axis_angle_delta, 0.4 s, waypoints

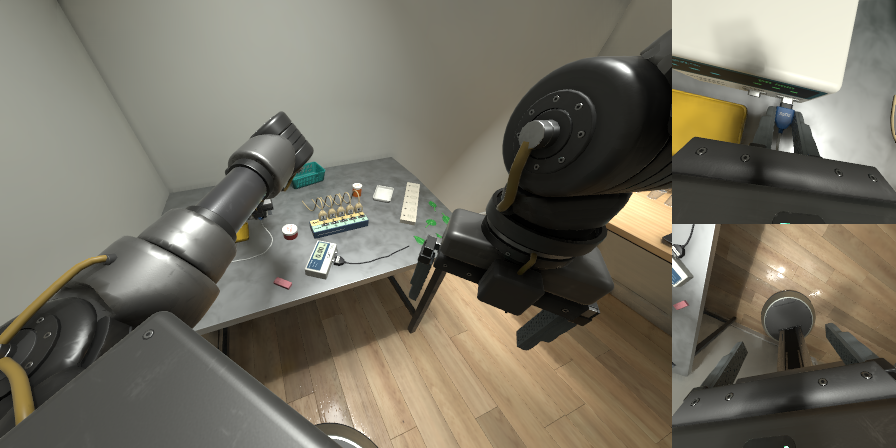R 316 -29 339, 0 0 -100, 0 -100 0, 110. L 571 635 39, 31 35 -88, 75 -66 1, 24. Base. Camera 124 41 592, 65 37 -66, 49 -87 0

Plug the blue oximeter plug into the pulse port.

right position: 0.0 0.0 0.0
left position: 0.7 0.8 0.0; rotation: 0.83 -0.54 0.10 0.7; gripper: 0.0
base: 0.0 0.0 0.0
